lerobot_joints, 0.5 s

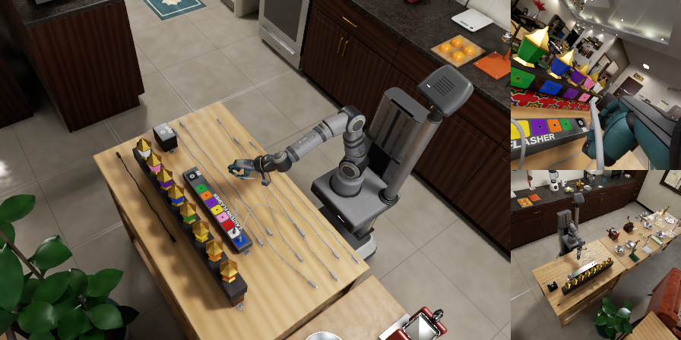R joints 69 12 62 106 -83 40 100, 544 -200 162, 35 -25 -90, 51 -75 41, 3, tips 15 27 90, 16 48 92, 6 37 53. Torso joints 415. Base. Camera 1069 573 1444, -38 -47 -80, -82 57 5
{"j1.pos": 69.3, "j2.pos": 12.2, "j3.pos": 61.9, "j4.pos": 106.1, "j5.pos": -82.9, "j6.pos": 40.5, "j7.pos": 99.8, "grip.pos": 4, "thumb_x.pos": 14.8, "thumb_y.pos": 26.9, "thumb_z.pos": 90.2, "index_x.pos": 15.7, "index_y.pos": 48.2, "index_z.pos": 91.8, "middle_x.pos": 5.6, "middle_y.pos": 37.5, "middle_z.pos": 53.3, "t1.pos": 415.2, "forward.pos": 0.0, "left.pos": 0.0, "turn_left.pos": 0.0}

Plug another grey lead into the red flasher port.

{"j1.pos": 74.2, "j2.pos": 13.2, "j3.pos": 64.8, "j4.pos": 109.5, "j5.pos": -83.6, "j6.pos": 20.8, "j7.pos": 115.5, "grip.pos": 1, "thumb_x.pos": 15.1, "thumb_y.pos": 31.1, "thumb_z.pos": 88.3, "index_x.pos": 16.3, "index_y.pos": 44.3, "index_z.pos": 89.9, "middle_x.pos": 5.6, "middle_y.pos": 37.5, "middle_z.pos": 53.2, "t1.pos": 415.2, "forward.pos": 0.0, "left.pos": -0.1, "turn_left.pos": 0.0}
